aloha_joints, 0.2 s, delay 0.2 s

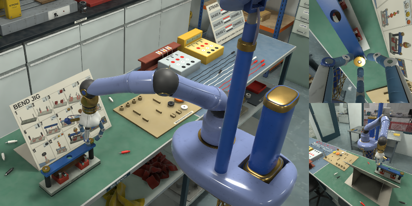R joints -77 54 -54 86 48 63 68, 446 370 127, 1 3 -100, 56 -83 -1, 39, tips 0 -27 147, 23 13 147, -24 14 146. Torso joints 595. Base. Camera -543 1180 1218, 51 -63 -58, -75 -66 5
[-1.339, 0.938, -0.941, 1.509, 0.838, 1.098, 1.188, 0.27, 0.000, -0.027, 0.147, 0.023, 0.013, 0.147, -0.024, 0.014, 0.146, 0.595, 0.000, 0.000, 0.000]

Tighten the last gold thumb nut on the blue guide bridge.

[-1.252, 0.859, -0.776, 1.511, 0.691, 1.026, 0.379, 0.27, 0.000, -0.028, 0.147, 0.024, 0.014, 0.147, -0.024, 0.013, 0.147, 0.595, 0.000, 0.000, 0.000]
